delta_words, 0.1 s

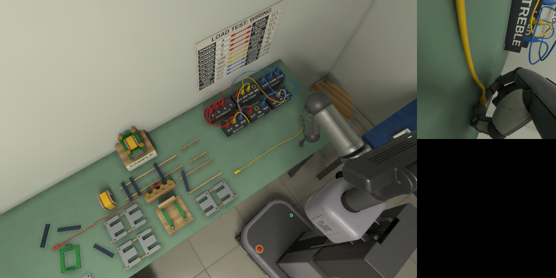R 536 1326 685, 62 69 37, -48 -4 88, 3, tips 15 26 90, 16 46 91, 5 36 62, -8 34 54. Base. Camera 1329, 1 92 40, 100 -1 0

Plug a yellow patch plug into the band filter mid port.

R right 1 down 3 near 2 tipaway 0 close 3t501509496i501491495m500500497r500500498 B500500500
